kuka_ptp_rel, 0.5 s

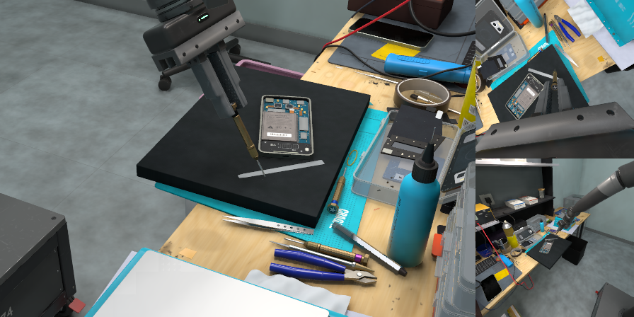R joints 2 37 -3 96 6 16 8, 769 -48 127, 52 -3 -86, -27 -96 -12, 13. Camera 1056 -688 532, -32 76 -57, 91 42 4

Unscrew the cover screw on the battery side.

PTP_REL {A1 -12.92, A2 7.16, A3 -17.50, A4 -16.66, A5 13.27, A6 29.26, A7 47.47}
GRIP(10.7)
